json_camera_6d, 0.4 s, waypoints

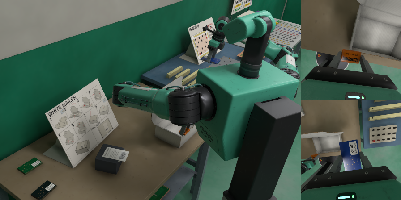R 341 -236 1879, -20 79 58, 53 -41 74, 55. L 180 156 1737, -24 77 59, 53 -40 75, 59. Base. Camera 1152, 9 -85 -52
{"right": {"position": [0.341, -0.236, 1.879], "rotation": [-0.826, -0.451, 0.337, 0.527, -0.409, 0.745], "gripper": 0.055}, "left": {"position": [0.180, 0.156, 1.737], "rotation": [-0.815, -0.487, 0.315, 0.530, -0.405, 0.745], "gripper": 0.059}, "base": [0.000, 0.000, 0.000]}

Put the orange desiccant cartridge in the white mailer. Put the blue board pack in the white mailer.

{"right": {"position": [0.341, -0.237, 1.879], "rotation": [-0.827, -0.450, 0.338, 0.528, -0.410, 0.744], "gripper": 0.046}, "left": {"position": [0.180, 0.156, 1.737], "rotation": [-0.815, -0.487, 0.315, 0.530, -0.406, 0.744], "gripper": 0.050}, "base": [0.000, 0.003, -0.064]}
